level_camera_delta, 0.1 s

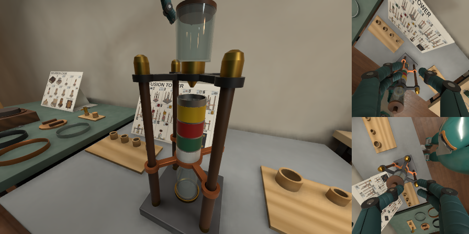R 9 -147 169, 2 100 -1, -66 1 -75, 27, tips 0 -22 145, 12 22 146, -12 22 146. L 17 -127 395, -1 100 1, 95 1 31, 34, tips 0 26 146, 12 -25 147, -12 -25 146. Base. Head 47 23. Camera 1076, 0 39 92, 100 0 0

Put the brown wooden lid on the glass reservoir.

R481489451500500500499t500500500i500500500m500500500 L500500500500500500499t500500500i500500500m500500500 B500500500
